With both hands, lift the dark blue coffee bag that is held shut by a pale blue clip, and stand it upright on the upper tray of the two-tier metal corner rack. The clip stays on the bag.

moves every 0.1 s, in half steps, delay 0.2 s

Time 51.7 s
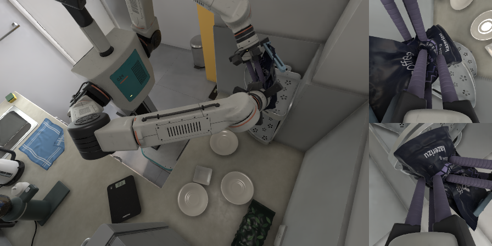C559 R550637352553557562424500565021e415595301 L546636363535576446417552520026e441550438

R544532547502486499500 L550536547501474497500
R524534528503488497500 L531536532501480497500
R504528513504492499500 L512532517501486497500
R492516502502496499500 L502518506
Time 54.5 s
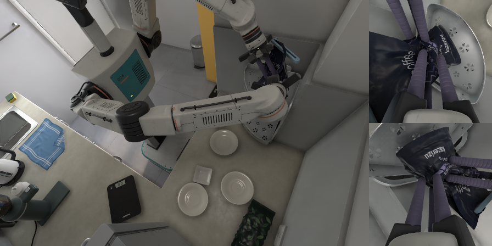C559 R563647365545556569416500555021e435609318 L559646376546577454415552503026e447552436

hold
hold
hold
hold
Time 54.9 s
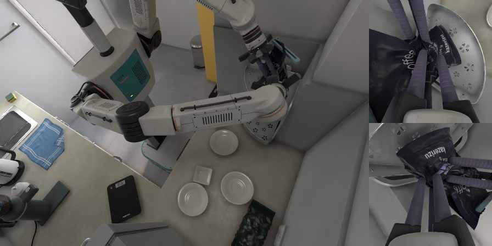C559 R563647365545556569416500555021e435609318 L559646376546576454415552503026e447552436

L502500499500496500490
hold
hold
L500500500500496500494
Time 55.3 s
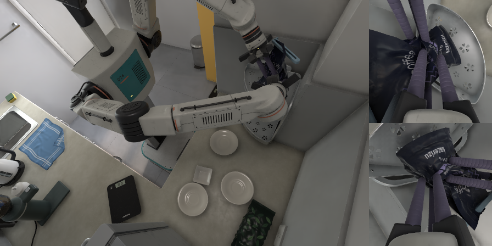C559 R563647365545556569416500555021e435609318 L559646376546576454415552503026e447552436

hold
hold
hold
L500500500501496497490
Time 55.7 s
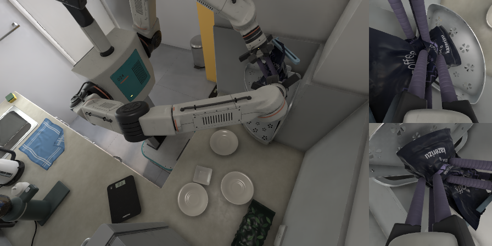C559 R563647365545557569416500555021e435609318 L559646376545577454415552502025e447552436

hold
L500500500500496500500
L501502502500496500494
L501502502500496500494
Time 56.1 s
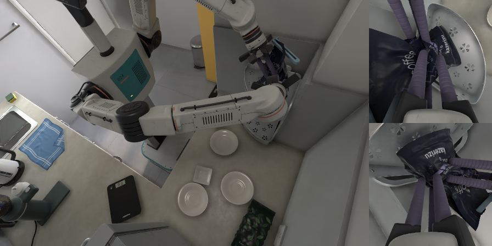C559 R563647365545557569416500555021e435609318 L559646376546576455415553502025e446552436

hold
L500500500
hold
hold
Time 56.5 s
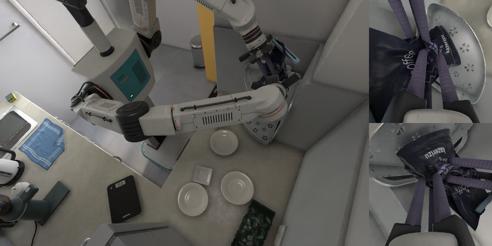C559 R563647365545557569416500555021e435609318 L559646376546576455415552502026e447552436

L500500500500496500490
hold
hold
R494508500 L500510500500498500493
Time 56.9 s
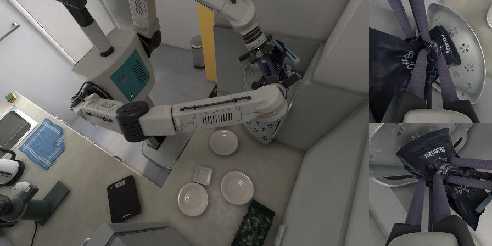C559 R563647365545557569416500555021e435609318 L559646376546577455415552502026e447552436

R494518500 L500522500
R494526500 L500528500
R493526498 L501530502499496498504
R493522498 L501526502
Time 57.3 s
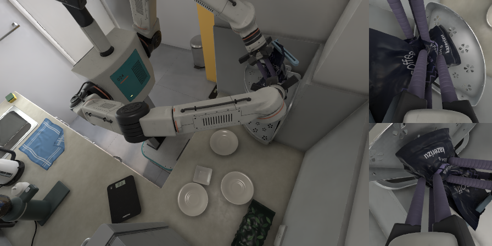C559 R563650365545557569416500555021e435610318 L559649376545577455415552502026e448552436

R494518500 L500520500500496500490e515512483
R494512500 L498514501
R492506501 L498510501
R492504501
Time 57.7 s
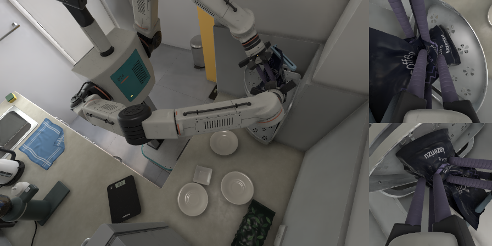C559 R564655365545556569416500555021e435612317 L559654376546576455415552502026e451553437

R494504500 L500506500
hold
L502504499500498500504
hold
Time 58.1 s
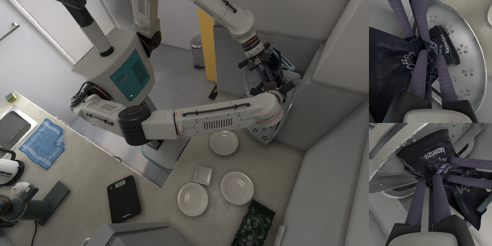C559 R563655365546556569417500555021e435613316 L559655376546576455415552502024e452553437

L500504500
hold
hold
hold
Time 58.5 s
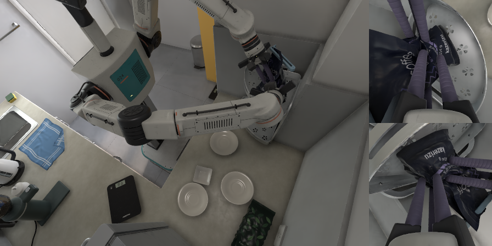C559 R563655365546556569417500555021e435613317 L559655376546576455415552502026e452553437

R497504499500500500523 L502504499500496500518
R499504498500500500540 L499504498500496500540
R499504498502500499540 L499506496500498500523
R501504496502500499540 L497506497500498500525
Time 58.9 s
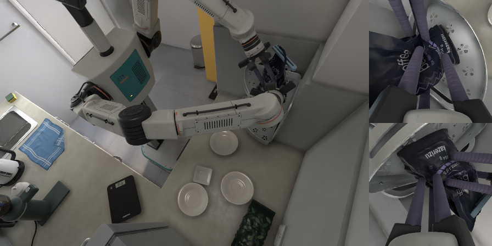C559 R564655364546556569417500555021e436613317 L559654376546576455415552501053e451553437

R499502498500500500540
R497500503500498500532 L492500496500500500511
R493496498 L489492499
R487496493 L487482504
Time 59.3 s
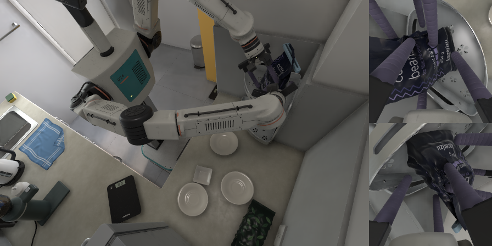C559 R565655363546556569417500555091e436614317 L559655375547576456415553501093e451553436

R482484476 L478478511
R475478466 L471470515
R468472451 L457464522504502505500
R463468442 L443460526507506508500
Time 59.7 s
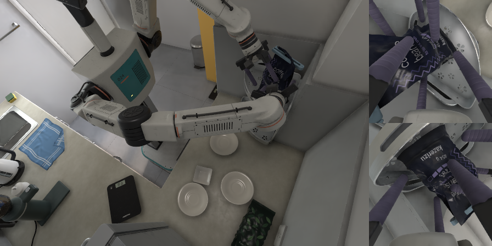C559 R563653360545556569416500555095e435613316 L556651377547576455415553501095e448552437

R466472446 L441470525511510513500
R473480454 L446486521514514519500
R482486464 L456498520517516522500
R488490470500500500508 L458504520517516522508
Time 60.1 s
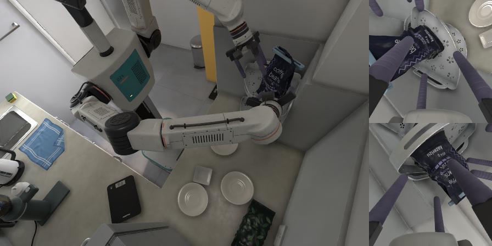C559 R556647348546556569416500555095e429609308 L544644382538582457412546509095e436549438

R492492473 L456510520517516522500
R489490472500500500518 L453514523515516520518
R490490474 L450522526515514520500e513506489
R495492477 L450528526514512517500
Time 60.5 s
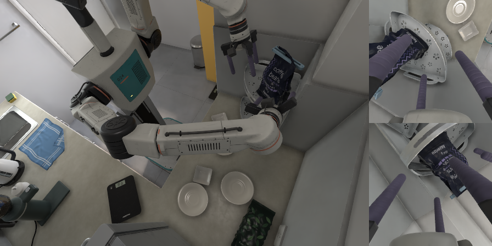C559 R554645341545556569416500555109e426609305 L535646386520591465408530524109e434549436

R500494481500500500503 L457532524510508512503
R502496487 L467530521504504507500
L481518512501502504500
R498498501
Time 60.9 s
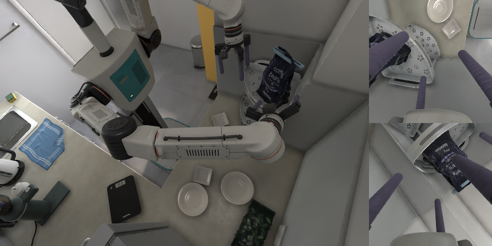C559 R554644335546556569416500555116e427610305 L525652391508596472407518533116e434549436

hold
L496498501
hold
hold
R494498502 L498498501
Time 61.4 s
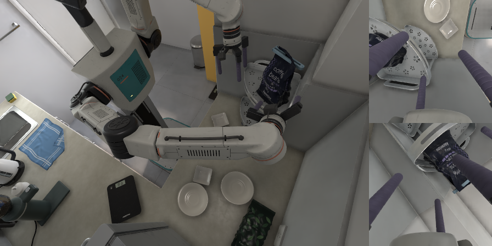C559 R554644335546556569416500555116e427610306 L524654392507596472407516534116e434549436

L499498498
hold
hold
hold
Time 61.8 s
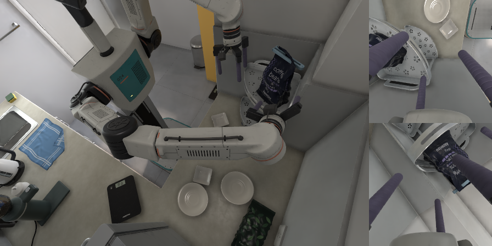C559 R554644335546556569416500555116e427610305 L524654392507596472407516534116e434549436

hold
hold
hold
hold
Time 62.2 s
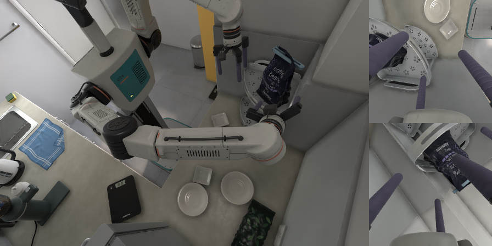C559 R554644335546556569416500555116e427610305 L524654392507596472407516534116e435549436

hold
hold
hold
hold
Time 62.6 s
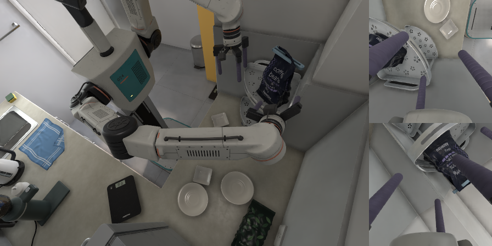C559 R554644335546556569416500555116e427610305 L524654392507596472407516534116e434549436

done
